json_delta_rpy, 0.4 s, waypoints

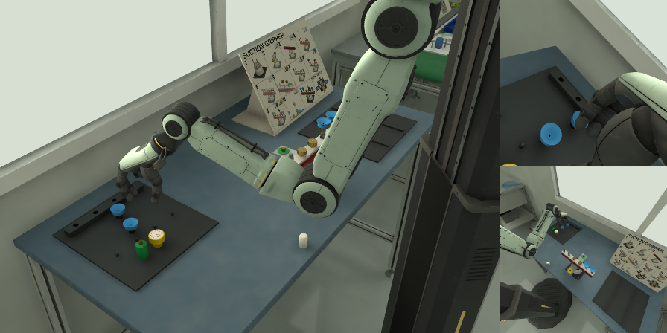R 587 -231 114, -1 0 -100, 90 -43 -1, 46, tips 19 23 149, 30 89 150, 8 89 149, -13 49 79. Base. Camera 411 812 916, -8 -82 -57, -100 10 -1

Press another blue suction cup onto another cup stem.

{"arm": {"position": {"x": 38.5, "y": 13.5, "z": -24.8}, "rotation": {"roll": -0.1, "pitch": -0.8, "yaw": 2.4}, "grip": 0.41, "thumb": {"thumb_x": 0.1, "thumb_y": -0.4, "thumb_z": 0.0}, "ring": {"ring_x": 0.0, "ring_y": 0.0, "ring_z": 0.1}}, "base": {"forward": 0.4, "left": 0.0, "turn_left": 0.0}}
